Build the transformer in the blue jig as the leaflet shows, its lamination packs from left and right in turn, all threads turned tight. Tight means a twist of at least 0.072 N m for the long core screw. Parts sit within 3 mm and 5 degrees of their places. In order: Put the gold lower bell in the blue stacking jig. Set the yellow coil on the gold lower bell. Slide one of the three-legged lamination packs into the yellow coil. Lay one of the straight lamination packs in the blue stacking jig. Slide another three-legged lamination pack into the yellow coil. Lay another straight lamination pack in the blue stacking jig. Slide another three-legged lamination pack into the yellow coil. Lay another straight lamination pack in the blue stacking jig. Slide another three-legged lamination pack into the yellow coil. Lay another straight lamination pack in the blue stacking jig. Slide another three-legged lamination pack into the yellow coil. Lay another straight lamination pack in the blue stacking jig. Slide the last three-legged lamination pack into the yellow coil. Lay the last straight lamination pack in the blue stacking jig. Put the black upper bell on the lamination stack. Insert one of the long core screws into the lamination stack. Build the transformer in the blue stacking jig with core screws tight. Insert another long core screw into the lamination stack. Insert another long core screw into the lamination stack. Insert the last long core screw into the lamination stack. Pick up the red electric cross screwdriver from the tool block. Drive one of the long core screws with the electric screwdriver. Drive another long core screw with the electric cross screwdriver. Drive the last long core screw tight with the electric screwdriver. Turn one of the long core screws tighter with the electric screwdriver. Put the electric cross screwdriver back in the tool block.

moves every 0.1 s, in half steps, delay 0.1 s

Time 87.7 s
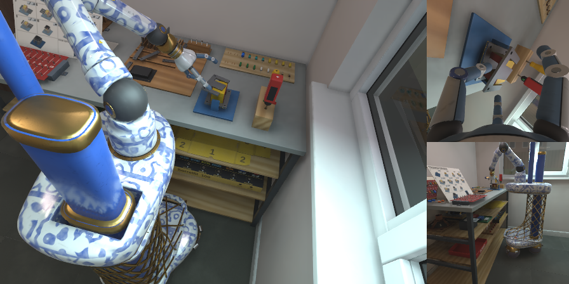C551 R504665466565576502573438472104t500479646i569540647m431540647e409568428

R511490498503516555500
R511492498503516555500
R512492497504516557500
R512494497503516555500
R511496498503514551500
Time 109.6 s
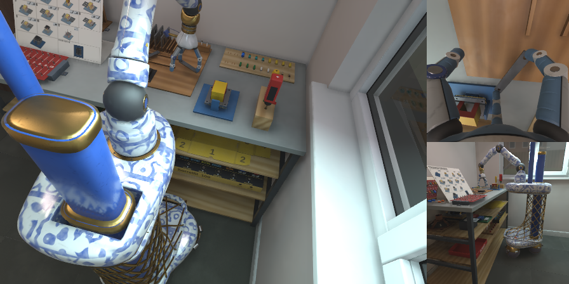C551 R482671493490599490571515568115t500429647i555527648m443528648e458564439

R547480433499566503500
R547482433499566506500e511472466
R547482433497564507500
R544484435497562507500
R541488439496558505500
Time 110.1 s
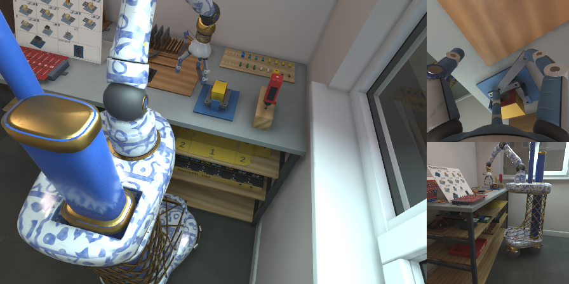C551 R495666474482598499598518511115t500429647i555527648m443529648e463554427

R535504448498550504500
R527520461499538503500
R516532477498522501500
R508534490498510501500
R503524498
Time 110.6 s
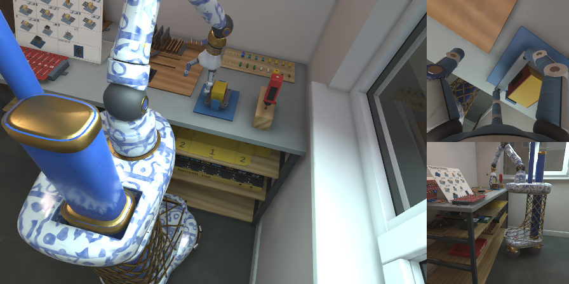C551 R502670464479598505595521476115t500429647i555527648m443529648e467554426

hold
hold
hold
R503508498
R507516493502498499500
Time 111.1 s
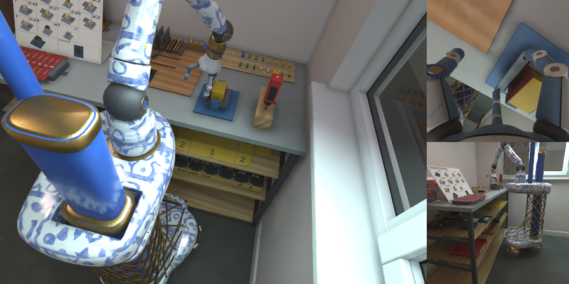C551 R502672463479598505595521476115t500429647i555527648m443529648e467555427

R508516494
R505508497
R502504499
hold
R503500501
